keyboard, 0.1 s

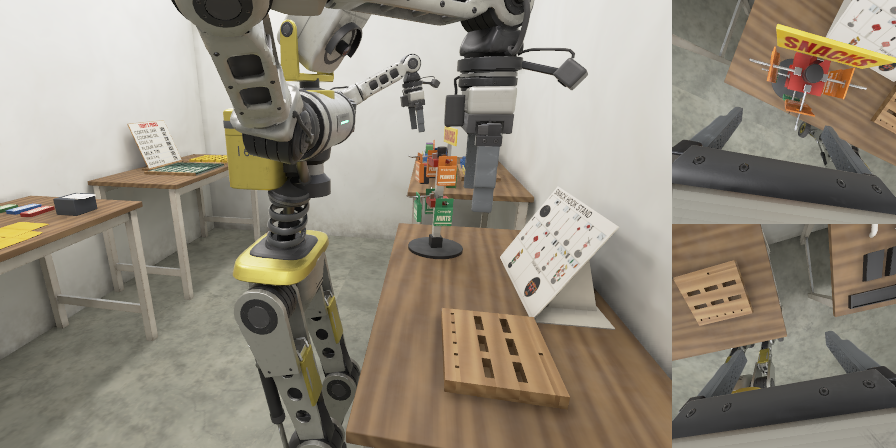R 175 115 486, 0 100 0, -22 0 -97, 110. L 285 112 1428, 17 99 1, 2 0 -100, 110. Base. Camera 1277, 0 31 95, 100 1 0

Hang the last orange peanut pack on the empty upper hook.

esc
